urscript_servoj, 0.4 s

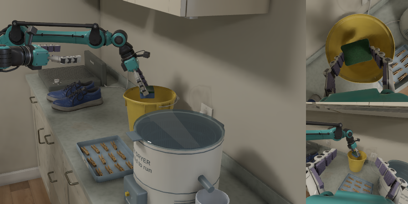R joints 57 -17 115 83 79 97, 429 -338 472, 93 36 -12, 35 -93 -11, 116. L joints -26 60 90 0 63 0, 796 -201 246, 41 -20 -89, -44 -90 0, 80. Torso joints 235. Camera 134 -1599 787, 42 83 -36, 90 -44 3
servoj([1.0035, -0.2919, 2.0020, 1.4537, 1.3725, 1.6995]) # right
rq_move(0) # right
servoj([-0.4604, 1.0527, 1.5724, -0.0048, 1.0921, 0.0084]) # left
rq_move(79) # left
set_torso([0.235])

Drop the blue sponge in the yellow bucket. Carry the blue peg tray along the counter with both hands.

servoj([1.0039, -0.2905, 2.0035, 1.4549, 1.3739, 1.6992]) # right
servoj([-0.4625, 1.0680, 1.6726, 0.0011, 1.0793, 0.0015]) # left
rq_move(81) # left
